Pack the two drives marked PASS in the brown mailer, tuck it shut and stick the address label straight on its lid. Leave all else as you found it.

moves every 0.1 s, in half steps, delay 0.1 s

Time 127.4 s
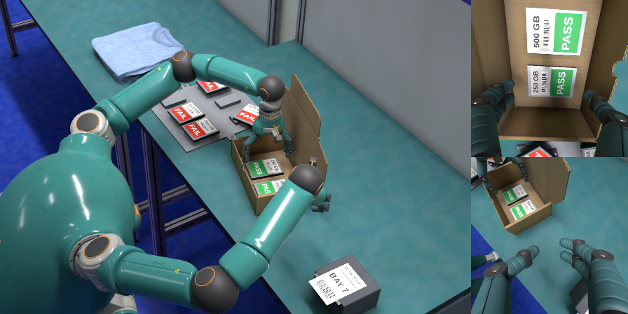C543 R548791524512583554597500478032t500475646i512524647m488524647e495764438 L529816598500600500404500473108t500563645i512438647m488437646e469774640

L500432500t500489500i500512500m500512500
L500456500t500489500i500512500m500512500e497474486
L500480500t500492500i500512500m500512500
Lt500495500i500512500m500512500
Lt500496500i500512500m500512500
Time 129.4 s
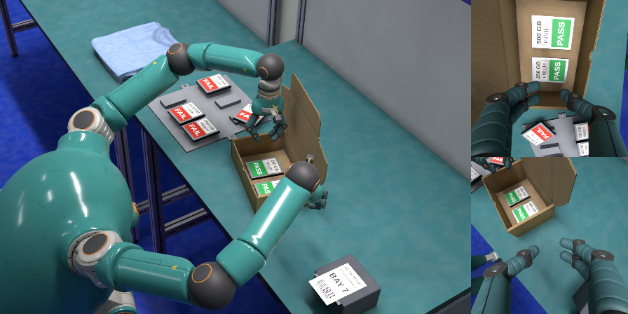C543 R545791529512583554597501478032t500475646i512524647m488524647e492764443 L526803603500600500404500473031t500525645i512477646m488477647e466767642

B491531499
B490534499
B489535499
B489534499
B490532499
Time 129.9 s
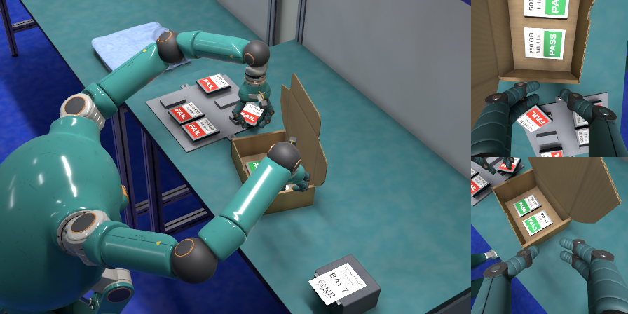C543 R537791543512583554597500477032t500475646i512524647m488524647e484764456 L517803617500600500404500473032t500525645i512477647m488476647e459767654

B491529499
B492525500
B494519500
B496513500
B498506499
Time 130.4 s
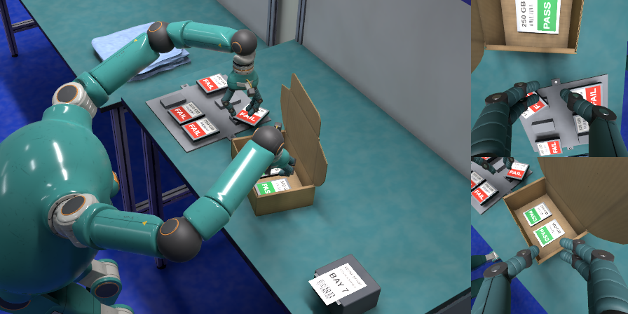C543 R529791556513583554597500477032t500475646i512524647m488524647e476764469 L510803629500600500404500473032t500525645i512477647m488476647e451767667

hold
hold
hold
hold
hold
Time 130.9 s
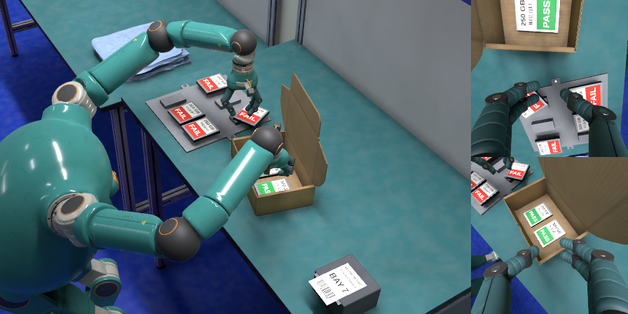C543 R529791556512583554597500477032t500475646i512524647m488524647e475764470 L510803629500600500404500473032t500525645i512477647m488476647e451767668

Le504508500
Le510522501
Le514528499
Le514532499
Le514530497
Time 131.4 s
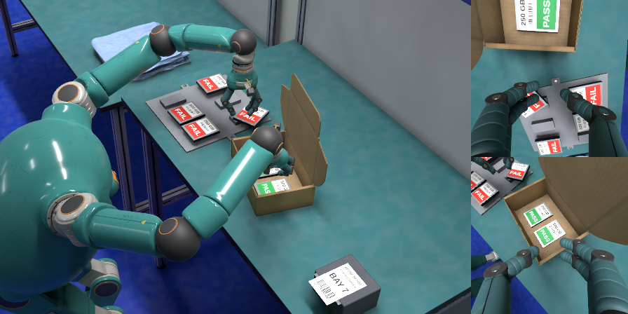C543 R529791556512583554597500477032t500475646i512524647m488524647e475764470 L510803629500600500404500474032t500525645i512477647m488476647e453772669

hold
hold
hold
R513502487 L509492509494494497500
R529506471 L520484518489486493500e487484511
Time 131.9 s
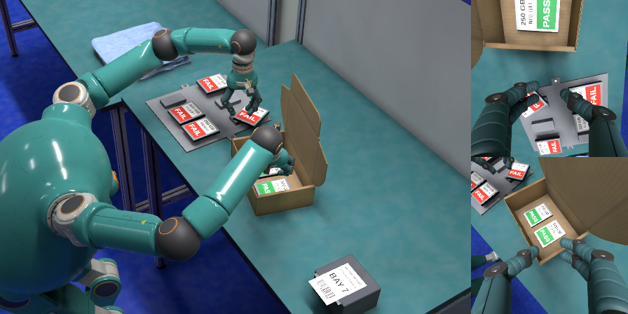C543 R529791555513583554597500477032t500475646i512524647m488524647e475764470 L510803629500600500404500473032t500525645i512477647m488476647e454774668

R551512449 L531480527483478490500e480472514
R569514435500498500500 L537476530481474488500e482480514
R585512438 L543476530479472488500e489494511
R591510453 L546480527479474488500
R585506476 L544486525481476488500
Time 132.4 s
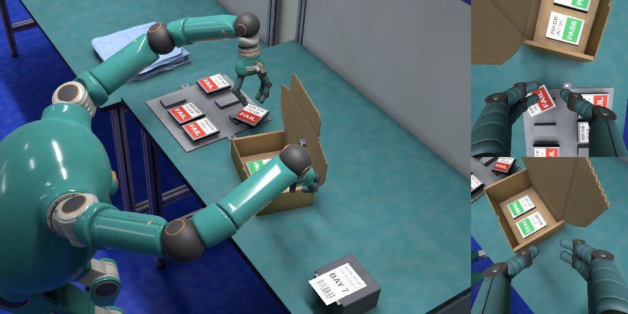C543 R549794541511583555598501478032t500475646i512524647m488524647e480769475 L521797637513598483413503451032t500525645i512477647m488476647e450771671

R577498496 L536488518483480490500
R570494507 L533492515485482490500
R555496510498500500500 L537494512485480490500
R541496512 L541494512483480490500
R527496509500500498500 L541494510485480490500
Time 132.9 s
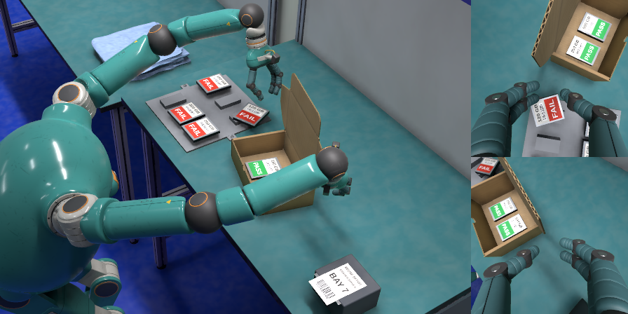C543 R564794541511583554598501479032t500475646i512524647m488524647e488770494 L531794640524593472423501437032t500525645i512477647m488476647e451772672

R514496503 L537496510487482491500
R504498498 L528498505489486493500
L514498501
hold
hold
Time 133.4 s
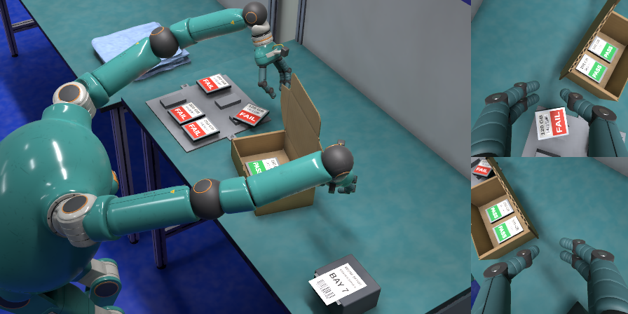C543 R567793542511583555598501479032t500475646i512524647m488524647e490770505 L538793642533588467431499428032t500525645i512477647m488476647e452774671

hold
hold
hold
R502500500
hold
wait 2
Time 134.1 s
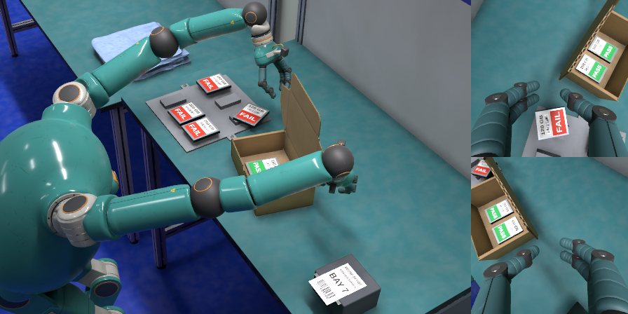C543 R567793542511583555598500479032t500475646i512524647m488524647e490770506 L538793642533588467430499428032t500525645i512477647m488476647e452774671

R495502512 L501504486
R491506527 L505510472
R486512539 L506514460500500498500
R483514547 L506514456
R483512545e496494481 L506512458500500498500
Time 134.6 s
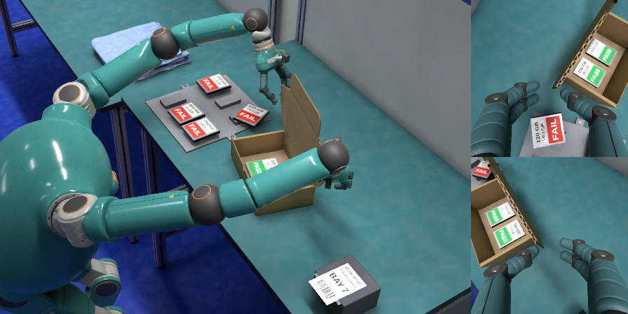C543 R564795550512583554598500479032t500475646i512524647m488524647e490771499 L539795634534588467430500428032t500525645i512476647m488476647e453775670

R486508535500500502500t500505500i500496500m500496500 L505510466t500496500i500504500m500505500
R490504517t500506500i500495500m500495500 L500506480t500495500i500505500
R493502507t500506500i500495500m500495500 L495504491i500505500m500505500
R494500499t500506500i500495500m500495500 L494500497t500495500i500505500m500505500
R492500499t500506500i500495500m500495500 L494500497t500495500i500505500m500506500
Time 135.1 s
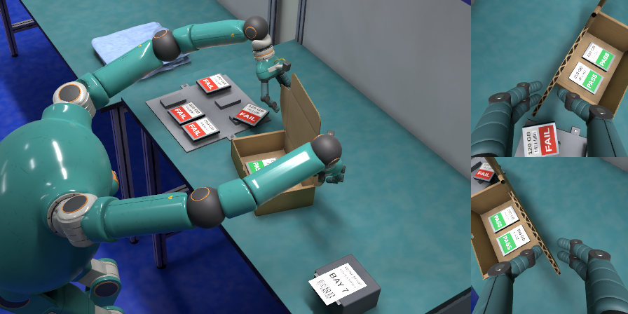C543 R562796555511583554598501479020t500482646i512519647m488519647e489770497 L539797630534588467430501428022t500520645i512482647m488481647e454775669

R492500499t500506500i500495500m500495500 L494500495i500505500m500501500
R492500499t500506500i500495500m500495500 L494500495t500495500i500505500
R494500499t500506500i500495500m500495500 L494498495t500495500i500505500
R494500499t500506500i500495500m500494500 L492500495i500505500m500499499
R492500499t500503500i500495500m500500499 L492500495t500495500i500505500
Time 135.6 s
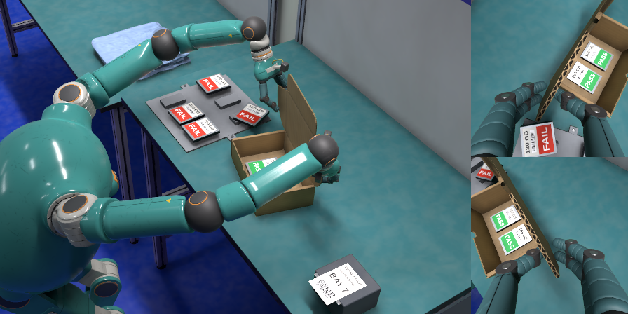C543 R560797554511583554598501479007t500489646i512513647m488514647e488770494 L538797629534588467430500428012t500513645i512488647m488481647e453775670

R492500499t500500499i500495500m500500499 L494500497t500495500i500505500
R492500499i500494500 L494498497i500501500
R492500499t500503499i500499499m500497499 L492500495t500495500
R494498499t500512496i500494497m500491497 L492500495t500498499i500504499m500502500
R494498501500502500500t500518491i500490494m500485494 L494500495500498500500t500492496i500510496m500508498
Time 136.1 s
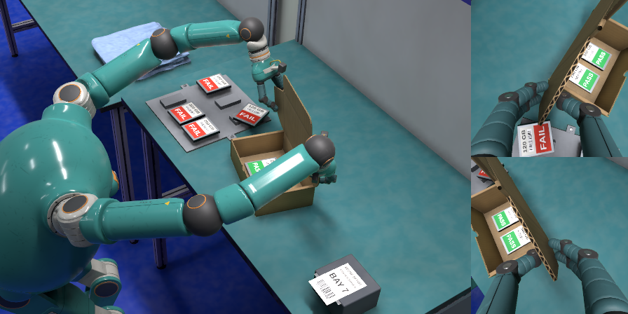C543 R558797554511583554598501479002t500492645i512506646m488515647e487769491 L536797628534588467430500428004t500507645i512490647m488480647e452775672

R490498503500510500500t500514493i500492496m500487495 L495498493500490500500t500485491i500516493m500515495
R488498503500520498500t500514492i500491495m500485494 L493498491500480500500t500484490i500516492m500515494
R485498505500528498500t500515492i500488495m500484494 L491498487500472500500t500483490i500517492m500515494
R483500508502534500500t500517490i500486493m500482492 L491500485500466500500t500483490i500517491m500515494
R483500510502536500500t500519489i500484492m500480491 L492500483500464500500t500483490i500518491m500516494
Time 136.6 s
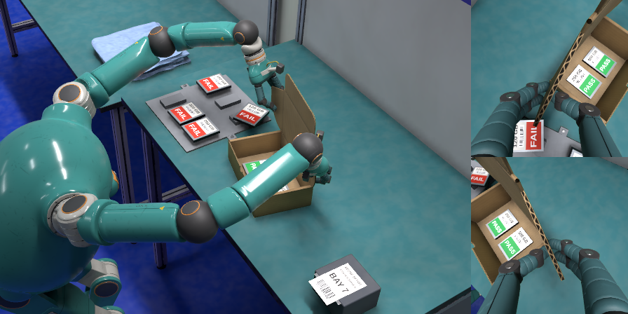C543 R556796554520583551593500463000t500495644i512506645m488514646e485768485 L534797626539588474443501418000t500504643i512493646m488484646e450775673

R483498512500536500500t500520488i500483491 L492498481500464500500
R484498515500536498500m500481492e483476488 L494498481500466500500i500519491m500515494
R484498517502536498500e484474494 L496498479498466500500
R484500517502534500500 L496498479496466502500e501480486
R486498517504534502500i500481490m500484493 L496498478494466501500
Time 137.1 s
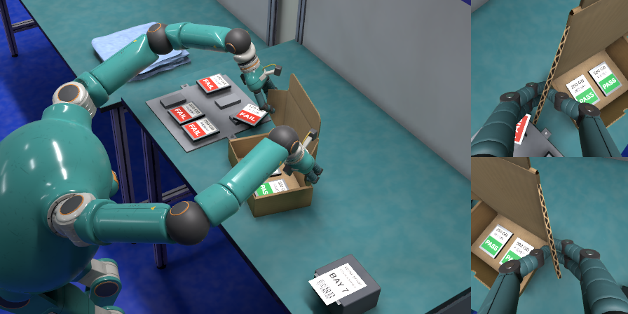C543 R552797557538583541573500432000t500495644i512508646m488511645e479762480 L532797623545588488476499403000t500504643i512492647m488486645e450770672

R486500517506534503500 L496500478492466499500i500520489m500513495
R486502519508534503500 L496502478490468497500
R484502518510534499500t500520489i500480490m500486494 L496502478491468493500
R484504518512532497500 L496504478491468491500
R484506518513532493500 L496506476493468489500i500522489m500511496
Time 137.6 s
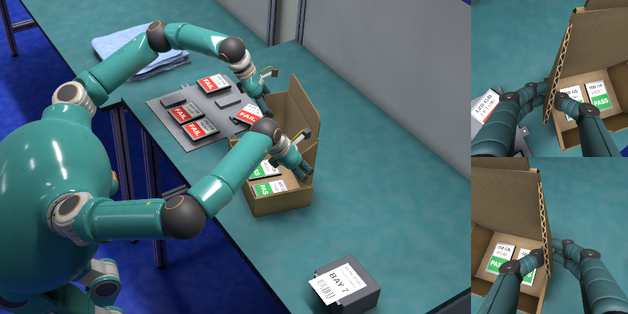C543 R549797559548581534551506414000t500495644i512508646m488510645e478759480 L531797619550586495503493400000t500504643i512492647m488487645e450768670

R484508518513532491500 L496506476493470487500
R484508518511528489500t500520488i500479489m500487495 L498508478495474485500
R486508517507522489500e495484510 L498508482499478486500
R490506515505514492500 L499506486501486490500m500509497
R495504512502506496500 L501504490501492494500
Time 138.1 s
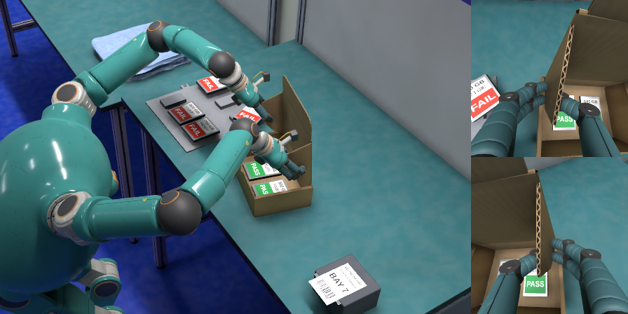C543 R546798562562573527528511405000t500495645i512509646m488509645e476755480 L530799614560580507527488404000t500504643i512491647m488488644e451767669

R497504508500502498500i500477488m500489495
hold
R497502506500498500500
Li500523488m500508497
R497504506500498498500 L503502494500502498500
R492512503503498490500e501514486 L497508490503502490500
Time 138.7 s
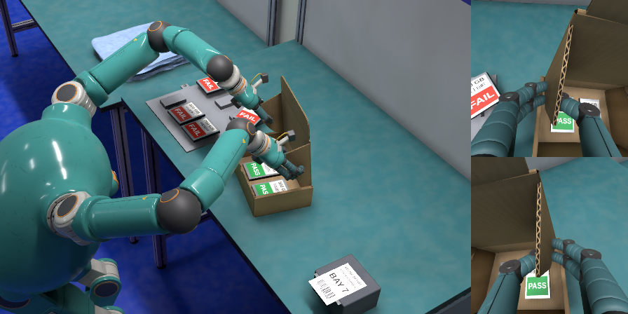C543 R545798563565572526525512404000t500495645i512509646m488509645e475755480 L530799614561579509530488405000t500504643i512491647m488488644e451767668

R484518500504496482500e501526472 L489516487504502480500
R482522500504496478500m500490496e501528470 L487518487506502479500
R483522504504494480500e507536475 L491518489506504481500i500525488
R485524509504494482500e519564472 L493516491506504481500
R488524503504492480500e524592466 L491518493508506479500
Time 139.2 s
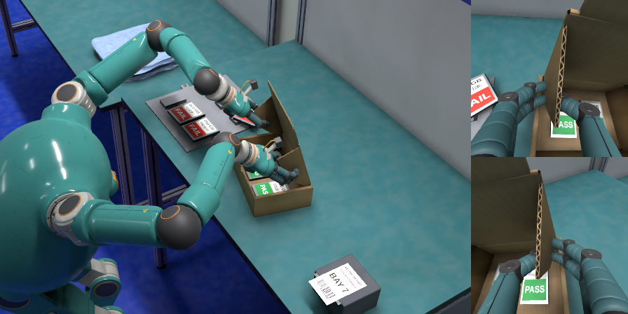C543 R542801562575559530529511405000t500495645i512510646m488509645e476760474 L527802612573568512527488405000t500504643i512490647m488489644e450768670

R488526495505488474500e512594457 L490522495511512475500i500525487m500506498
R489528491501484472500e500580458 L488522499515518475500t500489494i500516493m500504499
R493526489499482474500e490560461 L487520505514520479500t500498499i500503499m500501500
R497520490496484481500e486538464 L489516505514518485500t500501500i500499500m500499500
R501512494497490492500e492520483 L496506504t500502500i500498500m500498500
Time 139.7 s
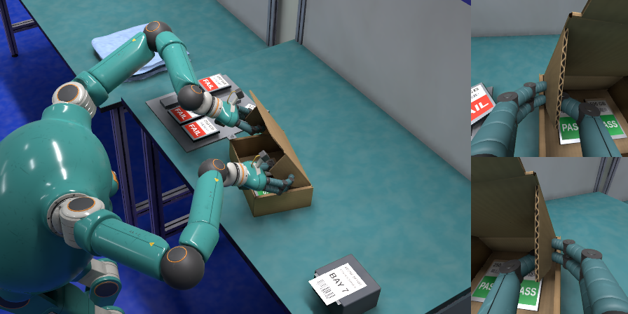C543 R539805559583541539540505409000t500495645i512509645m488509645e477781464 L524806613586550510515494401000t500505644i512489647m488488645e447771676

R500512500499496494500 L492502499t500503500i500497500m500496500
R498516504503500488500e506536497 L476500496500504500500t500509500i500494500m500493500
R496522504506500484500 L453498491500510502500t500519501i500484499m500484501
R494526501506500482500 L429496487498514502500t500520501i500484499m500483501
R496524500504500484500e505578494 L425490490498518504500t500515501i500489500m500489501e459482532
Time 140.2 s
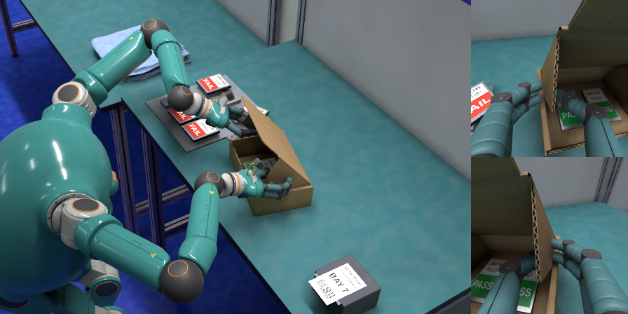C543 R538808559586528542543502410000t500495645i512508645m488509645e477792461 L514806611587549503506495400030t500522645i512476647m488474646e443771681

R496524500503502490500e504564500 L447482503499526506500i500495500m500497501
R498520500e502536500 L472470515501534508500t500503500
R500514500500500498500 L484464522501538510500t500502500
L487460525501538510500
L489458525501538508500
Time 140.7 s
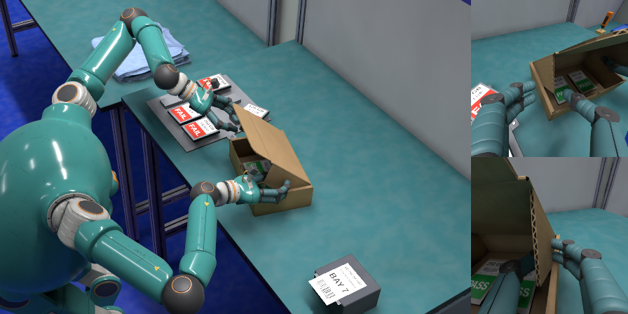C543 R538810558588522542542502409000t500494645i512508645m488509645e477801460 L505799613580555478477495403042t500530645i512471647m488471647e424768693

L491460525501538508500
L494460523501538508500
L500460520501536506500
L506456517502534504500
L519446514504534500500
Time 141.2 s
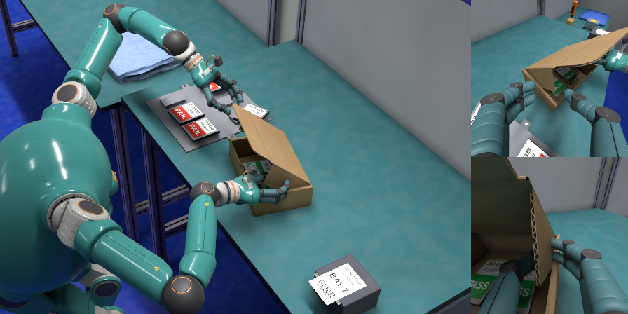C543 R538810558588522542542502409000t500494645i512508645m488509645e477801460 L503789618567560456449494414042t500530645i512471647m488471647e415769697

L541430510507534493500
L558420504507534489500e551488473
Rt500521487m500490496 L567422495507532487500e564486462
L565432478508532485500e571488455
L555458453508534485500e571494451
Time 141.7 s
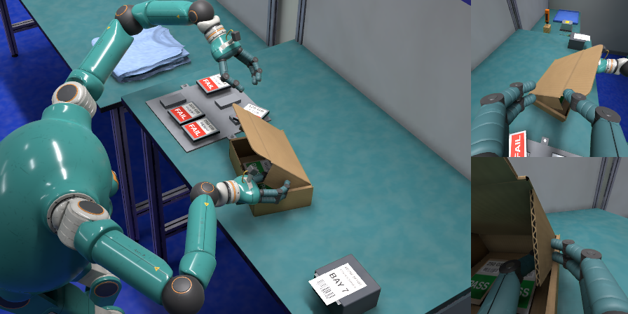C543 R538810558588522542542502409000t500494645i512508645m488509645e477801460 L517768618554558439423505436042t500530645i512471647m488471647e429767689

L543482428508534485500
L533504409506532484500
L528514398506530484500
L524518398506530484500
L521516408505526486500
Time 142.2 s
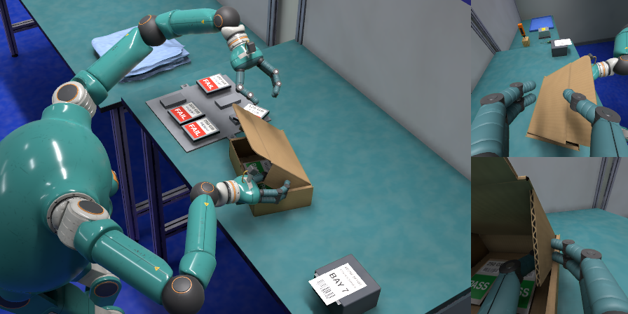C543 R538810558588522542542502409000t500494645i512508645m488509645e477801460 L525767597543556429410518460042t500530645i512471647m488471647e444768678

L517512429505520490500
L511508455503514494500
L504504476
L503502490500502498500e501494494
hold
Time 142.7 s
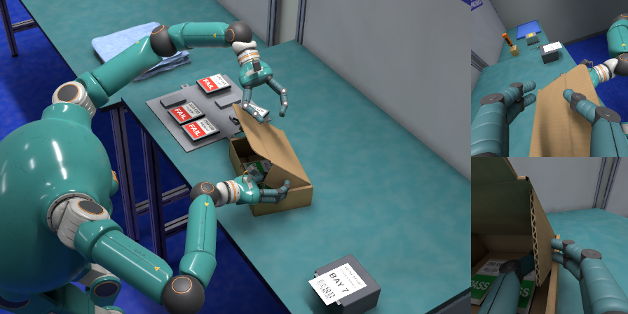C543 R538810559588522542542502409000t500494645i512508645m488509645e477801460 L528769582536556425407525473042t500530645i512471647m488471647e453770667

hold
hold
hold
R502512500 L490510497500500498500
Re500512498 L479518494503500494500
R502514500 L470526495503500490500
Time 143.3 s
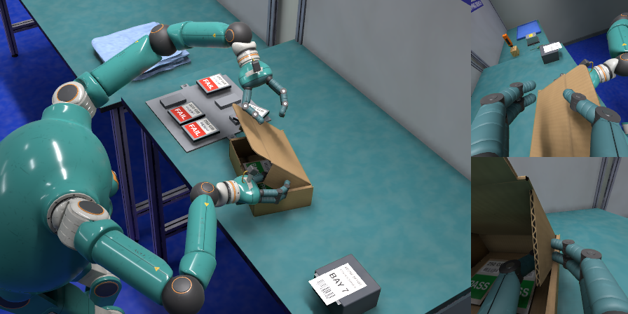C543 R538810559588522542542502409000t500494645i512508645m488509645e477801460 L527770582537555425407526473042t500530645i512471647m488471647e452769667

L467528493503500488500t500496500i500504500m500504500
L467532493503500488500t500490500i500511500m500510500
Rm500491497 L469534493503500486500t500494499i500505499m500505499
L476542496506500482500t500486496i500511497m500512497
L486546497506500479500t500478491i500517494m500518494
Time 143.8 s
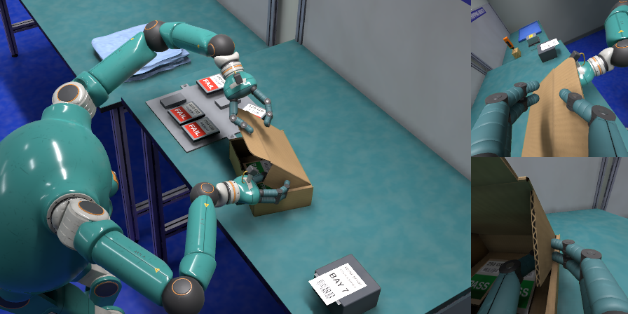C543 R538811559588522542542502409000t500494645i512508645m488509645e477802460 L519777580543553427411537474028t500523645i512478647m488477647e447771676

L500550500507500475500t500479491i500518494m500518494
L512548503507502475500t500486495i500514496m500514496
L523546506506502481500t500515508i500491505m500490505
Rt500517490i500483492m500493497 L535548512505500490500t500521510m500485507e506516501
Rt500506497i500494498m500498499 L543552512504498498500t500523509m500483507
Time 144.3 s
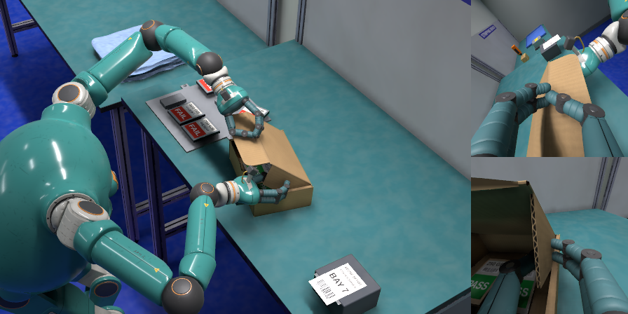C543 R538811559588521542542501409000t500494645i512508645m488509646e477802460 L518786580553546429421556477000t500504639i512493642m488494641e444774680

R500510500t500499500i500501500m500501500 L547556515t500522507m500479508
R500506500t500498500i500501499m500502500 L539548510t500522506i500498500m500475509
R498500498t500497500i500502499m500503500e498506498 Lm500493502
R487498493498498504500t500496499i500503499m500505500e493512493 Lm500503499
R469496487498494504500t500490500i500507501m500509501e482512480 L500502500t500503501m500507498
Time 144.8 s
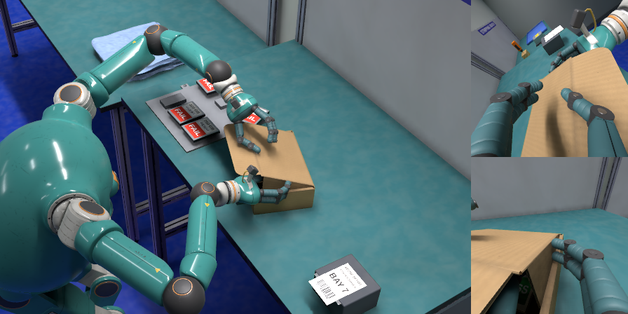C543 R537810559588523542543501410003t500491645i512512645m488512646e477803460 L525793582554547430421557477034t500529648i512482647m488475648e446777679

R448494479500492504500m500509500e469506467 Lt500499500
R437492471500488504500t500494501i500503501m500504501e454494455 L500504500t500497499
R449488453497486506500m500499500e428472432 L494510499503500492500t500495499
R468484434497484508500e401438424 L488520497506500481500t500492498
R497472425495486510500e392406433 L482530494509500473500t500492498
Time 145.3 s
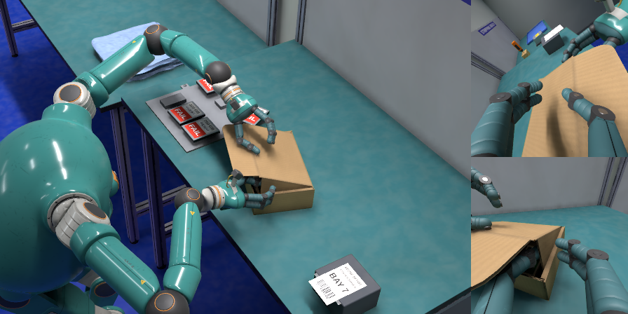C543 R525809552583526549550502414020t500481646i512517646m488519647e467802450 L525794582555546431422559478029t500527647i512481647m488481647e446777680

R517460427495490512500m500499500e399380462 L479538494509500467500t500494498
R524460446497494510500t500505498 L478550498512500465500t500497499
R518470466497496506500t500505498 L480548496509502467500t500503499i500496500m500497500
R514480477500498504500t500506497 L486548499506500481500t500508500m500496500
R514484481t500508497 L492554499502500496500t500514501i500496500
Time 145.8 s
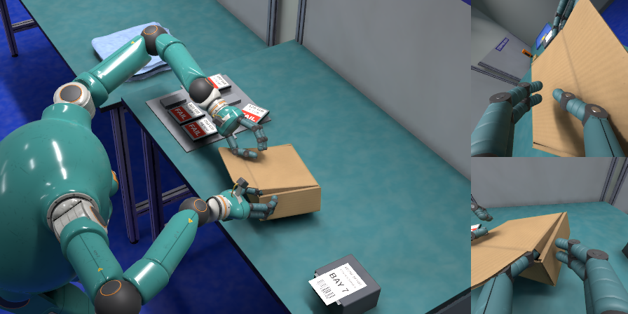C543 R526802538576534555558501419022t500477647i512517646m488517646e445778441 L520800580566534434442580483014t500512644i512481647m488481647e444780683

Rt500510497 L496554498497500512500t500517502
Rt500513496 L500550498494498523500t500520503
Rt500514496 L500550498493498527500t500525504
Rt500515495 L498548498493498527500t500530506e504500496
Rt500516495 L496544500496498518500t500535507
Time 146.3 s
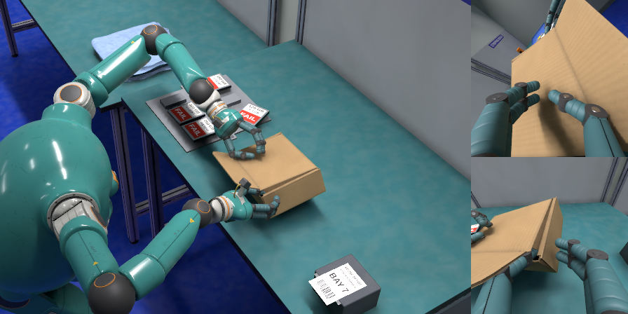C543 R527802537575535556559501419024t500475647i512517646m488517646e443775441 L518803580561540432433572481012t500507639i512477647m488477647e443779683

Rt500517494 Lt500539508
Rt500517494 Lt500542508
Rt500517493 Lt500545508
Rt500518493 Lt500546508
L494544497t500547507
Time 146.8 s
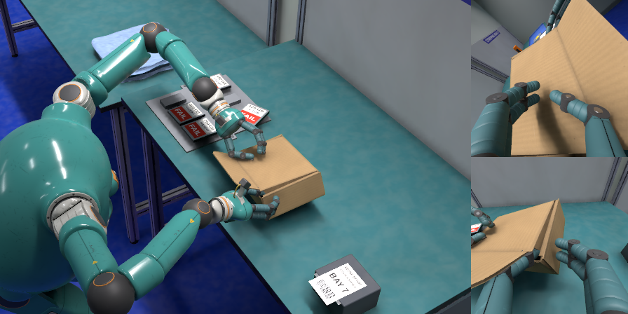C543 R526802537575535557560502420021t500479646i512517646m488517646e443774441 L518803580559541431429567479016t500510640i512477647m488477647e443777683

Rt500518493 Lt500547506
L494546495t500548506
hold
Rt500517492 Lt500548505
Lt500547504
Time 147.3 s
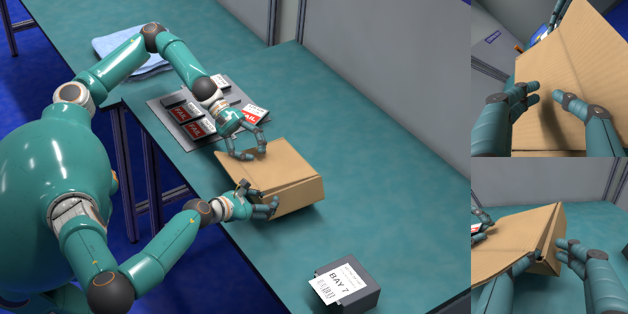C543 R526802537574536557560503420018t500482646i512517646m488517646e443774441 L518803580559541431429567479020t500514642i512477647m488477647e443777683

hold
R509490493 L494546497
R509492495t500515493 L494540499505500507500
R506496499 L496536502507500509500
R504502504 L497534506509500509500t500545503
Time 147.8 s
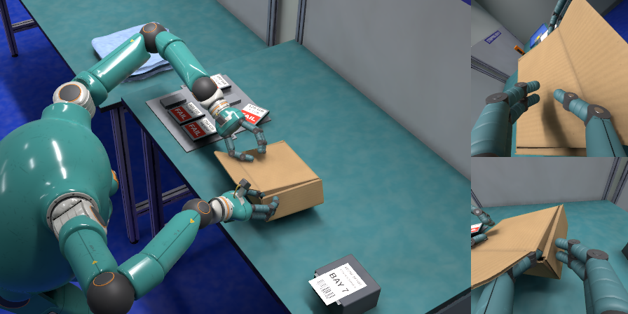C543 R526802537574536557560503420016t500483645i512517646m488517646e443774441 L518803580559541431429567479021t500515643i512477647m488477647e443777683

R503508510t500512494 L497532512511502509500
R500514518t500509495 L498532518513502511500
R498518524t500506496m500497500 L500534522513502511500
R495524532t500503498m500494500 L499538526515504512500t500535501e498496500
R497524534t500501499m500493499 L501540528515504512500t500532501
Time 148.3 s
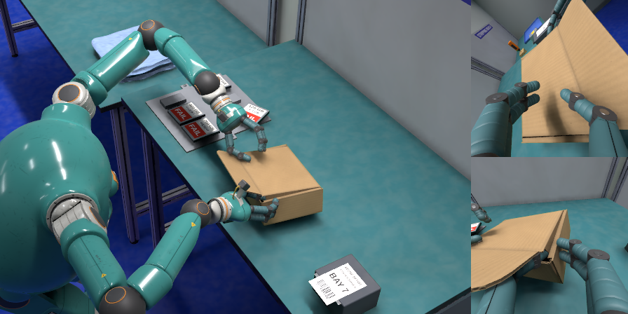C543 R526806540575536555558503419012t500491642i512519647m488522647e451788440 L518803584555549433425564485033t500527645i512477647m488477647e441774683

R497524534t500499500i500497500m500492499 L501542526517504514500t500530501
R497522534t500497501i500496500m500491498 L501544526517504514500t500529502
R497522534t500495501 L501544526515504512500t500527502
R497522534t500493502i500496499m500490497 L501546526513504509500t500526502
R497516532t500492502m500490497 L502544524513502509500t500525502
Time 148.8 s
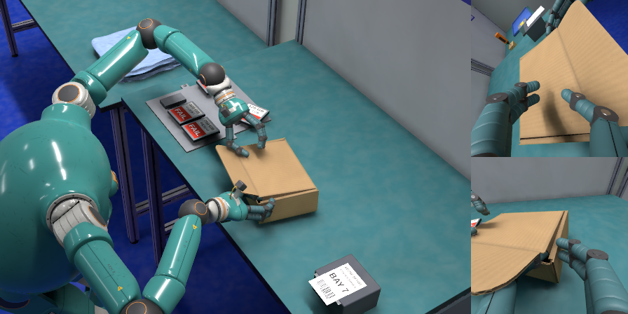C543 R524812545575536555558503419011t500491642i512518647m488520648e457799443 L518804589549559436420559493033t500527645i512477647m488477647e441774683

R497512528t500490503m500490497e526542519 L502542520511502509500t500524503
R498506522t500489503m500491497e520540516 L503540514509502507500t500524503
R500502518t500489503i500501500e517532514 L501536510t500523504
Rt500488503m500492497e513520511 L501526506t500523504
Rt500487503m500493497 L502516504t500522504
